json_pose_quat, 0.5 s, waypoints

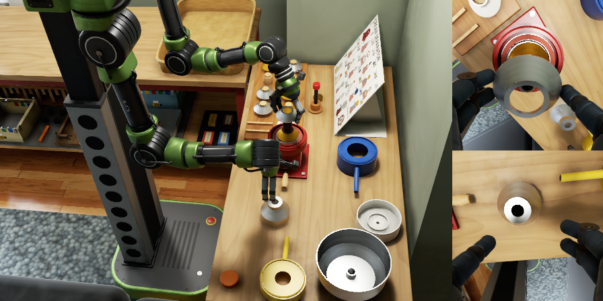R 473 -188 913, 0 0 -100, 0 -100 0, 71, tips 0 -45 145, 12 44 146, -12 44 146. L 503 82 977, -1 1 -100, 77 -64 -1, 70, tips 0 44 146, 12 -43 147, -12 -43 147. Base. Camera 614 -1252 2190, -17 68 -72, 98 16 -9
{"right": {"position": [0.473, -0.188, 0.913], "rotation": [0.002, -1.000, -0.001, 0.000], "gripper": 0.071, "thumb": [0.000, -0.045, 0.145], "index": [0.012, 0.044, 0.146], "middle": [-0.012, 0.044, 0.146]}, "left": {"position": [0.503, 0.082, 0.977], "rotation": [0.005, -0.904, -0.426, 0.003], "gripper": 0.070, "thumb": [0.000, 0.044, 0.146], "index": [0.012, -0.043, 0.147], "middle": [-0.012, -0.043, 0.147]}, "base": [0.000, 0.000, 0.000]}

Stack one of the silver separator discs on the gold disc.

{"right": {"gripper": 0.072}, "left": {"position": [0.502, 0.083, 0.941], "gripper": 0.056, "thumb": [0.000, 0.041, 0.146], "index": [0.012, -0.040, 0.147], "middle": [-0.012, -0.040, 0.147]}}
